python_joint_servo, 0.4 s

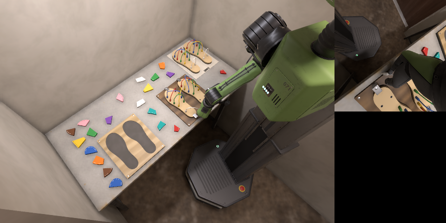R joints -41 13 109 -64 -32, 103 -275 39, -40 -52 -76, 65 43 -63, 7, tips 15 32 125, 15 63 125, 7 44 74, -10 40 66. Torso joints 916. Base. Camera 563 199 1105, -20 -45 -87, -92 39 1
arm.servo_j([-0.723, 0.221, 1.904, -1.122, -0.562])
arm.gripper.move(0.007)
arm.move_thumb(0.015, 0.032, 0.125)
arm.move_index(0.015, 0.063, 0.125)
arm.move_middle(0.007, 0.044, 0.074)
arm.move_ring(-0.010, 0.040, 0.066)
torso.move(0.916)
base.move(0.000, 0.000, 0.000)

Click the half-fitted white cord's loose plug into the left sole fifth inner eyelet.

arm.servo_j([-0.723, 0.222, 1.904, -1.123, -0.561])
arm.gripper.move(0.008)
arm.move_thumb(0.015, 0.031, 0.124)
arm.move_index(0.015, 0.065, 0.125)
arm.move_middle(0.007, 0.044, 0.073)
